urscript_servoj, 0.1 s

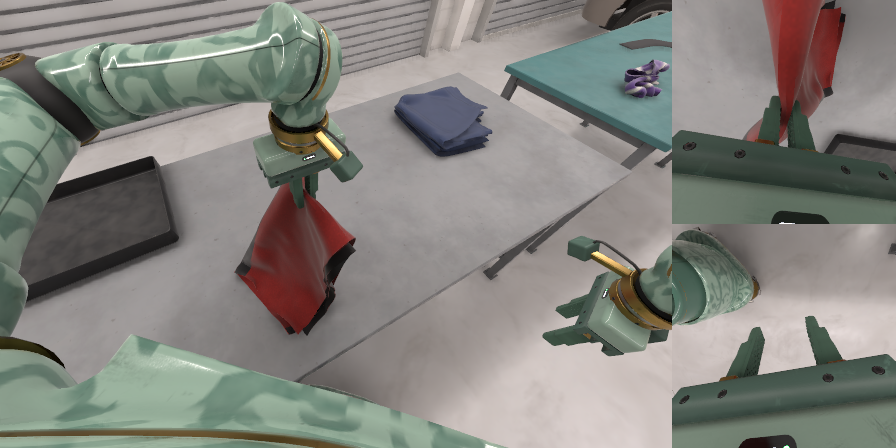R joints 47 77 -56 132 103 -97 24, 337 -311 931, 4 8 -100, 86 -51 -1, 50. L joints 92 36 -79 120 135 -128 -8, 397 138 1053, 3 6 -100, -69 72 3, 10. Torso joints 351. Base. Head 14 54. Camera 132 18 1377, 57 14 -81, 25 -97 0
servoj([0.8133, 1.3359, -0.9791, 2.3104, 1.7963, -1.7004, 0.4109]) # right
rq_move(138) # right
servoj([1.6022, 0.6339, -1.3773, 2.0897, 2.3543, -2.2422, -0.1356]) # left
rq_move(231) # left
set_torso([0.351])
set_base([0.000, 0.000, 0.0000])
set_head([0.2480, 0.9480])

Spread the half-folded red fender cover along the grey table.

servoj([1.6881, 0.6806, -1.3802, 2.1277, 2.4422, -2.2523, -0.1249]) # left
rq_move(243) # left
set_base([0.000, 0.000, 0.0001])
